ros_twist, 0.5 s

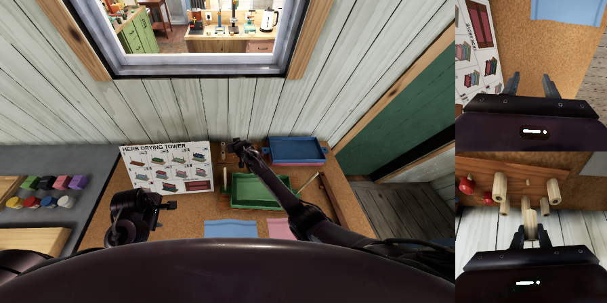R 659 -36 143, 67 16 -72, -24 97 0, 26. L 258 251 223, 6 0 -100, -100 0 -6, 48. Base. Head 0 54. Camera 127 1 827, 58 0 -82, 0 -100 0

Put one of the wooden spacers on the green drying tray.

right_twist: {linear: {x: 0.000, y: -0.001, z: 0.014}, angular: {x: 0.00, y: 0.00, z: 0.00}}
right_gripper: {position: 0.021}
left_twist: {linear: {x: 0.000, y: 0.000, z: 0.015}, angular: {x: 0.00, y: 0.00, z: 0.00}}
left_gripper: {position: 0.048}
cmd_vel: {linear: {x: 0.000, y: 0.000}, angular: {z: 0.000}}
head: {pan: 0.00, tilt: 0.00}
